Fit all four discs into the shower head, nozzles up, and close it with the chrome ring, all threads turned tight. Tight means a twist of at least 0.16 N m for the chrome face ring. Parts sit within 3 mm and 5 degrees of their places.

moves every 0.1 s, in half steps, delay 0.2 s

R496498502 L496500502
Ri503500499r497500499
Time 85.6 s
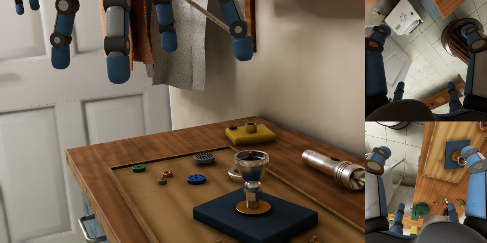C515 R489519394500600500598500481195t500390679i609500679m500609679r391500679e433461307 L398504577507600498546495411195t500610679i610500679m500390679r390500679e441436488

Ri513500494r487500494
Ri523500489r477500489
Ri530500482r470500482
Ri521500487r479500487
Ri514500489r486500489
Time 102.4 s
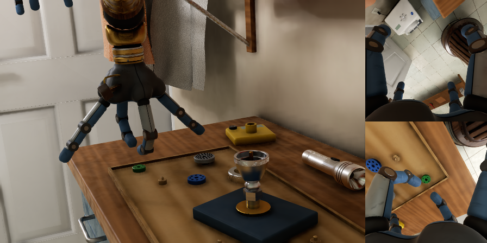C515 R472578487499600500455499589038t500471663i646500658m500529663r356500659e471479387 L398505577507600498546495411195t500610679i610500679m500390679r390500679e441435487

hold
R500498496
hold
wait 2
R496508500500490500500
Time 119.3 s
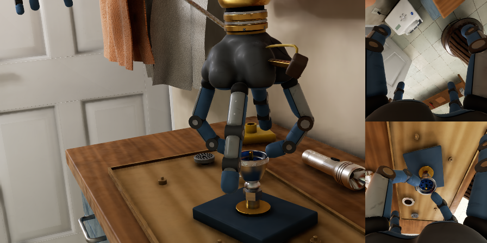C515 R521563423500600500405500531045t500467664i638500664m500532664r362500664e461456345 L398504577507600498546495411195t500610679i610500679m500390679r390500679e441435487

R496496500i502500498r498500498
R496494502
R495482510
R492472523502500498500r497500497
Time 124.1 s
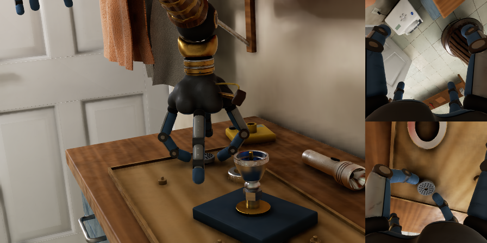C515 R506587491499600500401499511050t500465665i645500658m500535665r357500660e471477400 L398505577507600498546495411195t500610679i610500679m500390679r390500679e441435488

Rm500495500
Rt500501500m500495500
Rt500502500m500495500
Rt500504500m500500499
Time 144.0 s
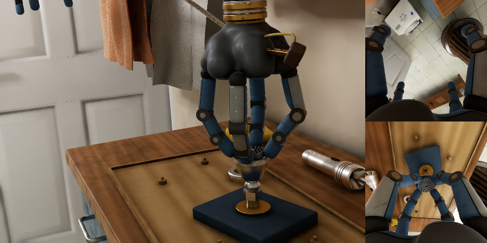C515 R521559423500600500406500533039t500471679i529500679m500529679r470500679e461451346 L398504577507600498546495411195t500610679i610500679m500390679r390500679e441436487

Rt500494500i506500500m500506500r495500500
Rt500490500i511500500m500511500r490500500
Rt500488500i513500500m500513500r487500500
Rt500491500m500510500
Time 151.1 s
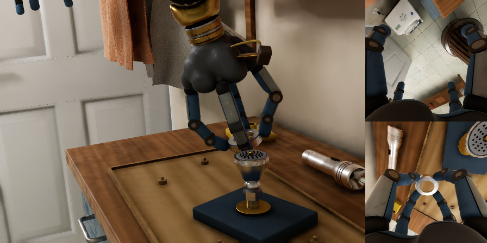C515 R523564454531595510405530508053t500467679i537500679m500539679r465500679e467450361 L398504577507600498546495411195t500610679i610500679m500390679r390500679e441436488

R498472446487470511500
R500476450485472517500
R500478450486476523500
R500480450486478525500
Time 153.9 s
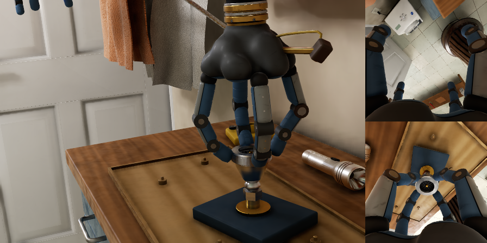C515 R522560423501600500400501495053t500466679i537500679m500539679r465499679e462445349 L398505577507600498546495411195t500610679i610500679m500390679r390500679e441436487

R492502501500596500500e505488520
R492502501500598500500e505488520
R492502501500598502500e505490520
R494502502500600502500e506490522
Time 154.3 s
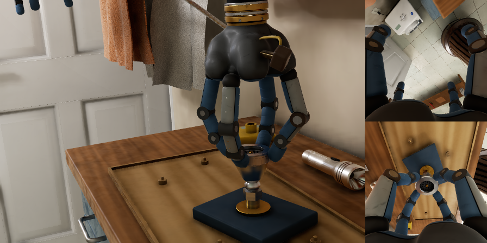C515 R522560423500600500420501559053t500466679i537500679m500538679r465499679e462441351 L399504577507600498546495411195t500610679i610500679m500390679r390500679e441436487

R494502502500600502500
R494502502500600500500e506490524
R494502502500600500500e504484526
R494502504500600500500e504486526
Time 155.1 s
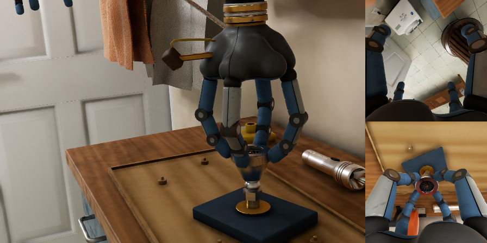C515 R521560422500600500554500584053t500466679i537500679m500538679r465499679e462431359 L398504577507600498546495411195t500610679i610500679m500390679r390500679e441436487

R498502504500600500500e502484532
R500502502500600500500
R500502502500602500500e503484536
R500502502502604498500
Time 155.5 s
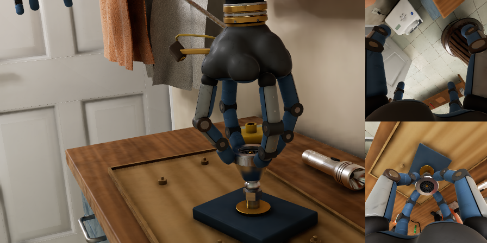C515 R521560422499600500597501524053t500466679i537500679m500538679r465499679e461426364 L398504577507600498546495411195t500610679i610500679m500390679r390500679e441436487

R500502502500606498500e501482540
R500502500500606500500e501482544
R500502500500602500500
R500502500500596498500e502498522
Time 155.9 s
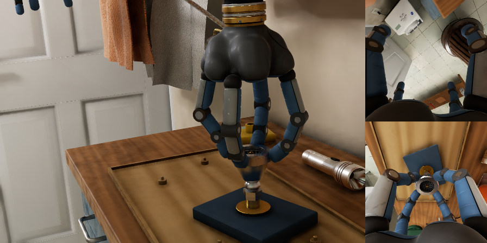C515 R521560423500600500586500448053t500466679i537500679m500538679r465499679e461420372 L398504577507600498546495411195t500610679i610500679m500390679r390500679e441436487

R500502498500596498500e503506508
R500502498500596500500e504510504
R500502496500584500500e506512498
R498502496500568498500e507516489
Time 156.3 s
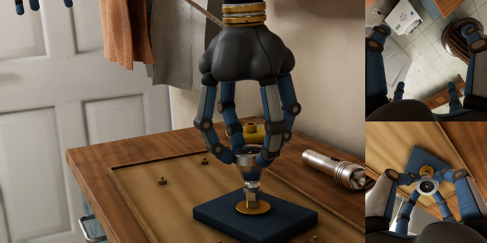C515 R521560423500600500528500404053t500466679i537500679m500539679r465499679e460417377 L398505577507600498546495411195t500610679i610500679m500390679r390500679e441436487

R498502496500544498500
R498502496500520500500
hold
hold
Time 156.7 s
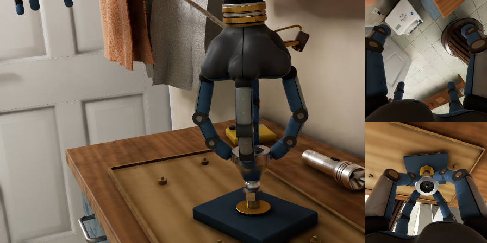C515 R521560423501600500478500403053t500466679i537500679m500538679r465499679e460418375 L398505577507600498546495411195t500610679i610500679m500390679r390500679e441436488

Rt500509496i487501495m500488496r514501495e507520489
R498502496500498500500t500503499i496500499m500496499r504500499
Rt500499500i501500500m500501500r499500500e507522485
R498504496500494500500t500499500i501500500e507524481
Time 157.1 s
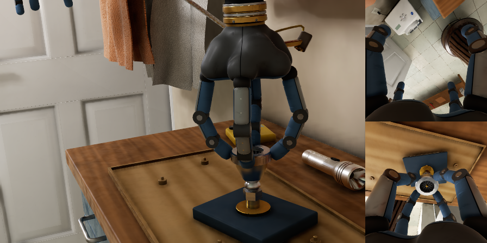C515 R522560423500600500476500403053t500466679i537500679m500539679r465499679e461418374 L398505577507600498546495411195t500610679i610500679m500390679r390500679e441436487

R496504496500476500500t500499500i502500500m500502500r499501500e509538465
R496502498500452500500t500498500i502500500m500503500r498501500e510552447
R496500498500426500500t500495500i504500500m500504500r496501500e511580427
R496500500500410500500t500495499m500502500e505606409
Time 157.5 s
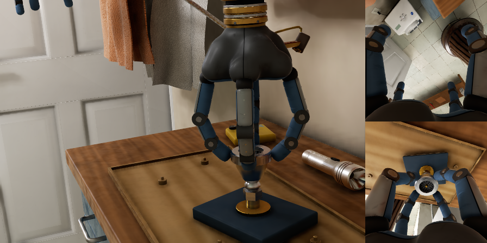C515 R521560423500600500484500401057t500463679i539500679m500540679r462499679e461422369 L398505577507600498546495411195t500610679i610500679m500390679r390500679e441436487

R498500500500402498500i502500500m500499500e504628413
R500498500500400498500t500499500i500500499e499636426
R500498500500404500500i499500500m500499500e497604454
R498500500500406500500
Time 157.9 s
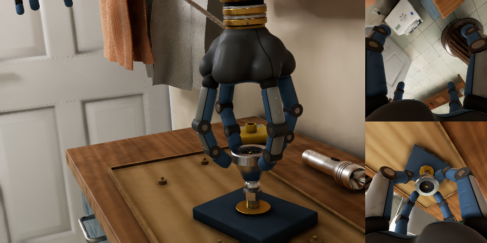C515 R521561423500600500547500412065t500458679i542500679m500543679r459500679e462442351 L398504577507600498546495411195t500610679i610500679m500390679r390500679e441436488

R496500504500404500500e502524500
R496500504500406500500
R498498502500406500500e505512508
R498498500500406500500
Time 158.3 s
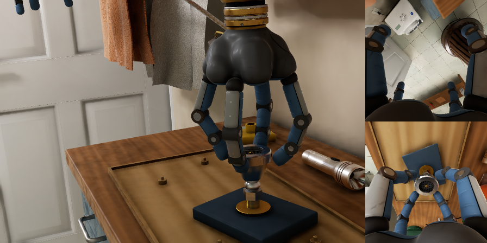C515 R521561422500600501594501466064t500458679i542500679m500542679r458500679e461456344 L399504577507600498546495411195t500610679i610500679m500390679r390500679e441436488

R498498500500406498500e502514502
R498500500500406498500
R496500502500406500500e505512508
R496500502498406500500
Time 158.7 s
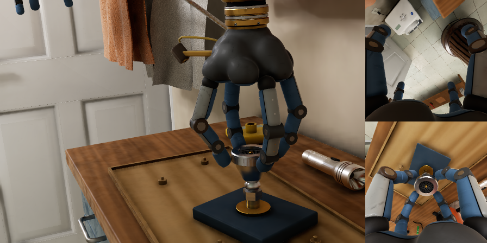C515 R522561423500600501593500537064t500458679i542500679m500542679r458500679e461458343 L399504577507600498546495411195t500610679i610500679m500390679r390500679e441436487

R498496502498404500500e505508510
R498498502500404500500
R498498500500406500500e505508508
R496500500500406500500
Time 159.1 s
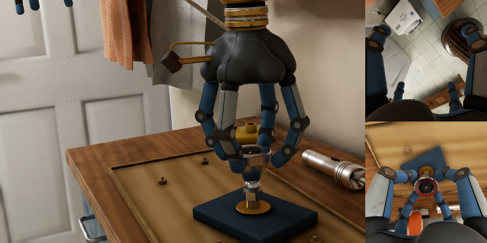C515 R521561423499600500545500589064t500458679i542500679m500542679r458500679e461460343 L398504577507600498546495411195t500610679i610500679m500390679r390500679e441436487

R496498502500406498500e505508508
R496500502500406498500
R498498500500406500500e502504506
R498500500500406500500
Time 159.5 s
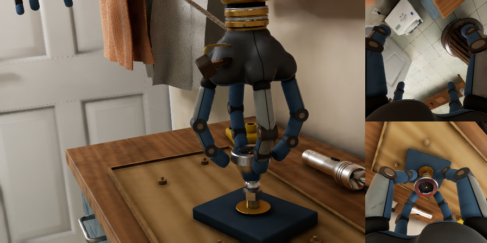C515 R521561423499600500474500597064t500458679i542500679m500542679r458500679e461461343 L398505577507600498546495411195t500610679i610500679m500390679r390500679e441435488

R498498502500410498500
R496498502500424500500e502504506
R498498500500444500500
R498496502500470500500
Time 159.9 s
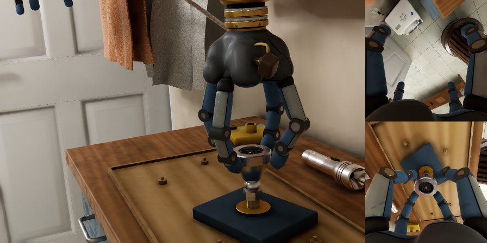C515 R521562423500600500417500556064t500458679i542500679m500542679r458500679e461462342 L398504577507600498546495411195t500610679i610500679m500390679r390500679e441436487

hold
hold
hold
hold
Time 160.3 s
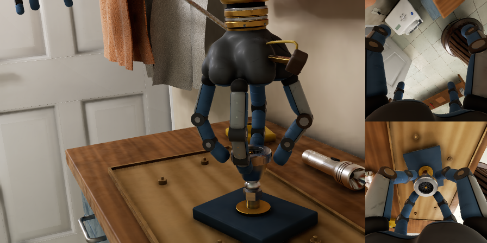C515 R521561423499600500405500532064t500458679i542500679m500542679r458500679e461462343 L398504577507600498546495411195t500610679i610500679m500390679r390500679e441436487

Rt500504500i496500500m500497500r505500500
R498498500500502498500t500506500i494500500m500495500r506500500
Rt500506500m500495500r506500500
R496498500500504500500t500506500i494500500m500495500r502500499
Rt500503499i496500499m500497499r506500498
R498498502500508500500t500507496i489500495m500490496r513500495
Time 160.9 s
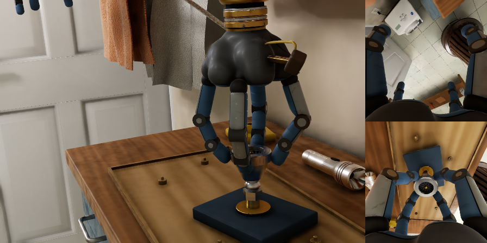C515 R522561423500600500406500533056t500462679i538500679m500538679r462500680e461462342 L398504577507600498546495411195t500610679i610500679m500390679r390500679e441436487

R498498502500526500500t500512494i483500492m500484493r520500492
R496498500500548500500t500513494i482500491m500482492r520499491
R496498500500570500500i482501492e507498512
R496496500498588500500m499483493
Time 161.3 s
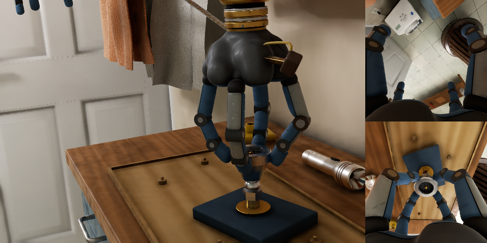C515 R522562423500600500410500543053t500464679i536500679m500537679r463501679e461462343 L399504577507600498546495411195t500610679i610500679m500390679r390500679e441436487

R496496500498596500500e505500510
R498496500500596500500e505500510
R498496500500596500500
R498496500500596500500e505500510
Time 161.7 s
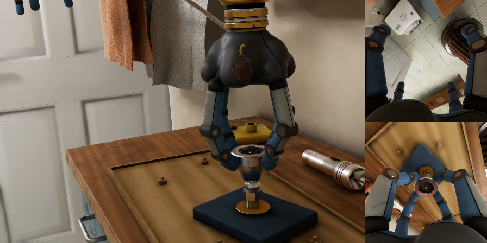C515 R521562423500600500452500587053t500464678i536500679m500537678r463500679e461462343 L398505577507600498546495411195t500610679i610500679m500390679r390500679e442435488

R498496500500596500500
R498496500500594500500e505496510
R498496500500592500500
R498496500500592500500e502498506
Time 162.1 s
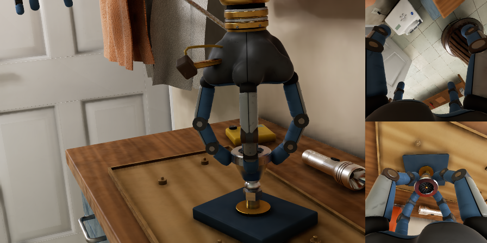C515 R521562423500600500523500597053t500464678i536500679m500537678r464501679e461461343 L398504577507600498546495411195t500610679i610500679m500390679r390500679e441436487

R498496500500592500500
R498496500500592500500e505498510
R498496500500592500500
R498496500500590500500e505496510
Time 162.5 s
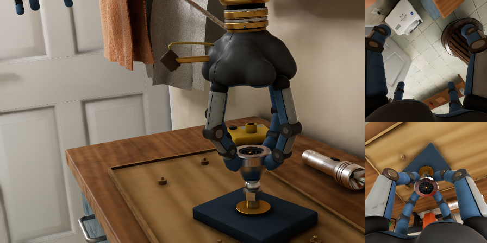C515 R521562423500600500580500559053t500464678i536500679m500537678r464501679e461459343 L398504577507600498546495411195t500610679i610500679m500390679r390500679e441436487

R498496500500590500500m498483493r519498492
R498496500500592500500e503492508
R498496500500592500500
R496496500500592500500e502498506
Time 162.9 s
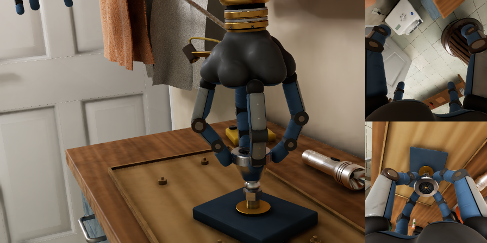C515 R521562423500600500600500494053t500464678i536500679m501536678r464501679e461458344 L399504577507600498546495411195t500610679i610500679m500390679r390500679e441436487

R496496500500592500500e502496506
R498496500500592500500
R496496500500592500500e503494508
R496496500500592500500
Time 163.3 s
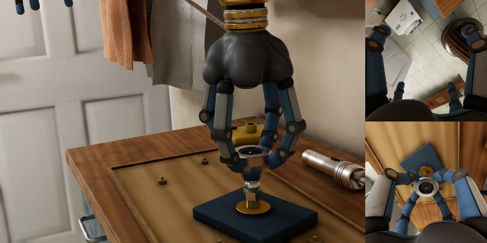C515 R522562423500600500572500431053t500464678i536500679m500536678r464500679e461456344 L399504577507600498546495411195t500610679i610500679m500390679r390500679e441436487

R496496500500590500500e505482516
R496496500500588500500e506458526
R496496500500574500500
R496496500500556500500e505488516
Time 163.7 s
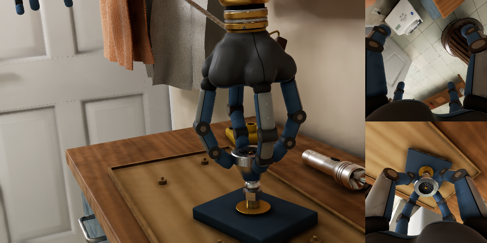C515 R522562423500600500510500401053t500464678i536500679m500536678r464500679e461453346 L399504577507600498546495411195t500610679i610500679m500390679r390500679e441436487

R496496500500530500500
hold
hold
Rt500509497i487502495m498488495r513498495
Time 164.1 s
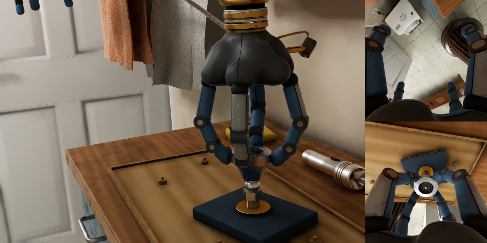C515 R522562423500600500468500405053t500464679i536500679m500536678r464500679e462447348 L399504577507600498546495411195t500610679i610500679m500390679r390500679e441436487

Rt500502499i496500499m500497499r504500499
R496496500500496500500t500499500i501500500m500501500r499500500
R496498500500492500500t500499500i501500500m500501500r499500500
R496498502500474500500t500499500i501500500m500502500r499500500
R496498502500452500500t500498500i502500500m500502500r498501500
R498498500500430500500t500497499i503500499m500503499r497501499e501540490
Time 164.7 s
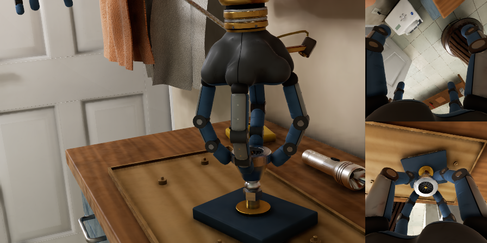C515 R521562423500600500470500405056t500461679i538499679m500538679r462499679e462447348 L398504577507600498546495411195t500610679i610500679m500390679r390500679e441436487

R498498500500416498500t500498499
R498498500500410498500m500502500r498500500
R498498502500408500500i501500500
R496498502500408500500m500501501e504514506
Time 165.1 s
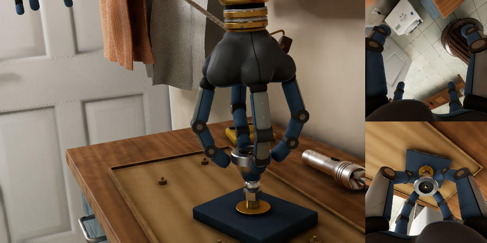C515 R521562422500600501519501402062t500459678i541500679m500540678r459500679e461453345 L398504577507600498546495411195t500610679i610500679m500390679r390500679e441436487

R498498502500408500500
R498498502500408500500t500500501
R498500500500408500500e502512504
R498498500500408498500
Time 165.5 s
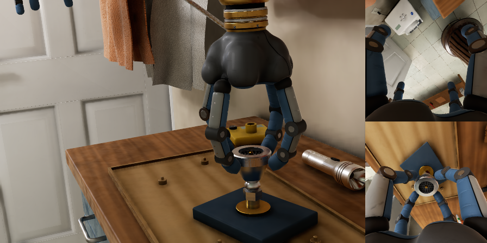C515 R521562423500600501578501438064t500459678i541500678m500542679r458500679e461456344 L399504577507600498546495411195t500610679i610500679m500390679r390500679e441436487

R498496502500408498500
R496498502500408500500e502512504
R496498500498408500500
R498498500498408500500e505506510
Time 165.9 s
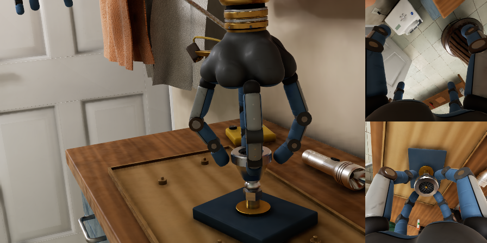C515 R522562423500600501600500504064t500458679i541500678m500542679r458500679e461458343 L398504577507600498546495411195t500610679i610500679m500390679r390500679e441436487

R498498502500408500500
R498498502500408500500e502514504
R498498500500410498500
R498496500500410498500e505506508
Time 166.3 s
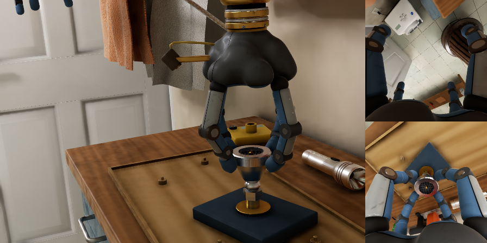C515 R521562423499600500574500568064t500458679i541500678m500542679r458500679e461459343 L398504577507600498546495411195t500610679i610500679m500390679r390500679e441436487

R496498502500408500500
R496498502500408500500e505510508
R496500500500408500500
R498498500500408498500e503506508 Le500504498
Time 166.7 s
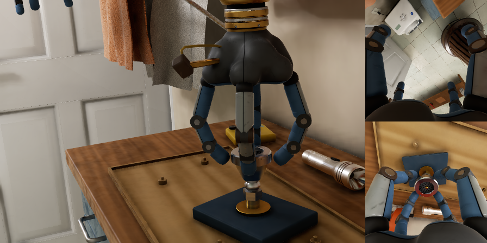C515 R521562423500600500512500599064t500458679i541500678m500542679r458500679e461461343 L398504577507600498546495411195t500610679i610500679m500390679r390500679e441436487

R498498502500408498500
R498496502498408500500e505508510
R496498500498410500500e505506510
R498498502500422500500
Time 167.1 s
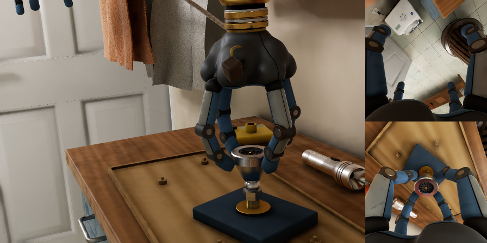C515 R522562423500600500445500583064t500458679i541500678m500542679r458500679e461462343 L398505577507600498546495411195t500610679i610500679m500390679r390500679e441435487

R498498502500438500500e500506502
R498496500500462498500
hold
hold
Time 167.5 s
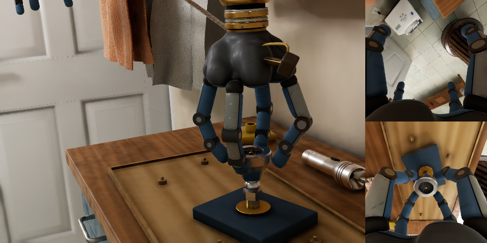C515 R521562423499600499408500538064t500458679i541500678m500542679r458500679e461462343 L399504577507600498546495411195t500610679i610500679m500390679r390500679e441436487

hold
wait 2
R496498504
hold
hold
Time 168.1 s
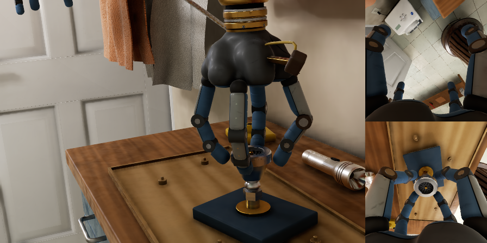C515 R521562423500600499406500533064t500458679i541500678m500542679r458500679e461462343 L399504577507600498546495411195t500610679i610500679m500390679r390500679e441436487

hold
Rt500505500i497500501m500496500r505500500
R498498500500502500500t500506500i496500501m500495500r506500500
Rt500506500i495500500m500495500r506500500
R496498502500502500500t500501500i494500500m500495500r506500500
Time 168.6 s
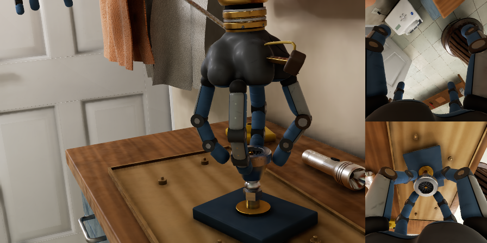C515 R521562423500600499406500533062t500460679i541500679m500541679r459500679e461462343 L398504577507600498546495411195t500610679i610500679m500390679r390500679e441436487

R496498502500504500500t500503499i498500499m500499500r502500499
R496498500500508500500t500508497i492501497m500493497r508500496
R496498500500526500500t500513495i485501493m500487494r515500493
R496498502500548500500t500515493i481501491m500482492r520500491e505500510
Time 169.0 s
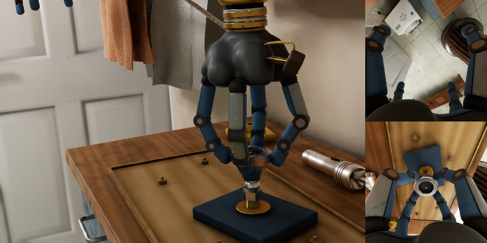C515 R521562423500600499406500535055t500462680i538499680m500537679r463500680e461462343 L399504577507600498546495411195t500610679i610500679m500390679r390500679e441436487

R496496502500570500500t500514494i482500492r519499492
R496496502500588500500e505500510
R496496502500596500500m499483493
R496496502500598500500e505498510
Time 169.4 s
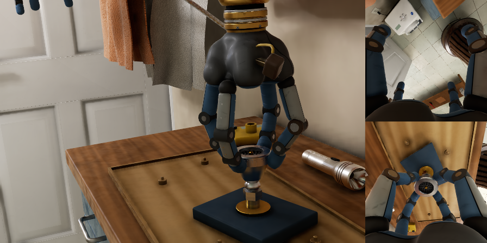C515 R522562423500600499423500564052t500464679i536500678m500536678r464501679e461462343 L399504577507600498546495411195t500610679i610500679m500390679r390500679e441436487

R496496502500596500500
R496496502500596500500e502502506
R496496502500596500500e505498510
R496496502500594500500
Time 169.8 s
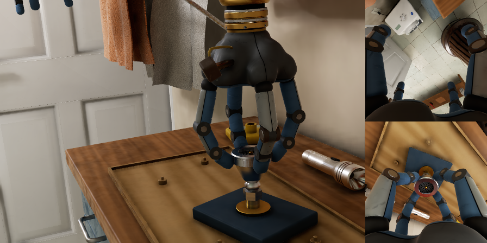C515 R522562423500600499486501599052t500464679i536500678m500536678r464500679e461461343 L399504577507600498546495411195t500610679i610500679m500390679r390500679e441435487

R496496502500592500500e502502506
R496496502502590500500e502496506
R496496502502590500500
R496496502500592500500e502500506
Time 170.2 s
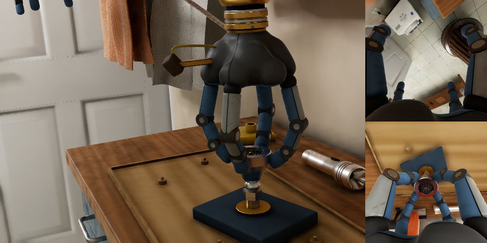C515 R521562423500600500555501583052t500464679i536500678m500536678r464500679e461460343 L399505577507600498546495411195t500610679i610500679m500390679r390500679e441435487

R496496502500592500500e505498510
R496496502500592500500
R496496502500592500500e503494508
R496496502500592500500
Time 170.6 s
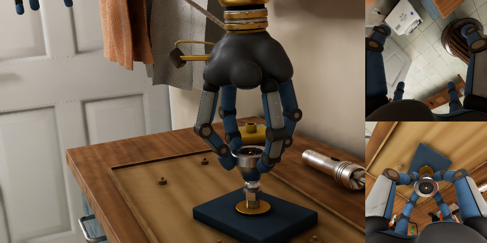C515 R521562423500600500596500528052t500464679i536500678m500536678r464501679e461459344 L399504577507600498546495411195t500610679i610500679m500390679r390500679e441435487

R496496502500592500500e502500506
R496496502502592500500e502494506
R496496502502592500500
R496496502500590500500e505498510
